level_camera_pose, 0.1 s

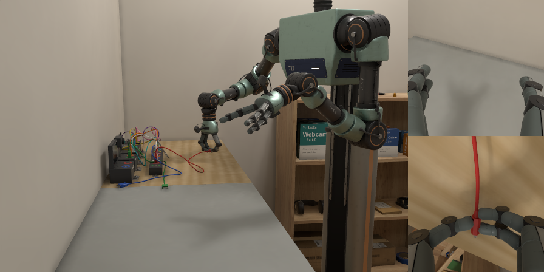R 25 389 1799, 4 100 3, -68 0 74, 5, tips 0 -12 128, 12 10 130, -12 10 130. L 88 157 1114, -83 41 -38, -41 0 91, 126, tips 0 75 145, 12 -74 147, -12 -74 147. Base. Camera 1228, 0 17 99, 100 1 0
R506597700504600503432500574005t500500500i500500500m500500500 L522539528417541462459500591126t500500500i500500500m500500500 B500500500

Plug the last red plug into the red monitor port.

R501588691496600495424500565000t500518487i500484490m500482489
